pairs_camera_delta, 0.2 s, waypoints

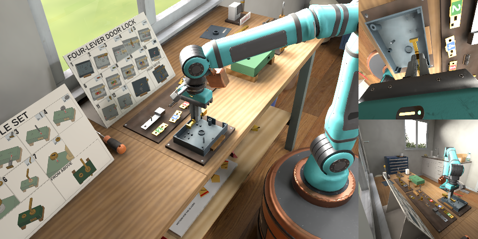R 58 -10 1251, 5 75 65, -81 -35 47, 8. Camera 1737, -5 -75 -65

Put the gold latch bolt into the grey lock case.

position x=+1 y=+3 z=+2 rotation rx=+0.0 ry=+0.2 rz=-0.1 grip=-8
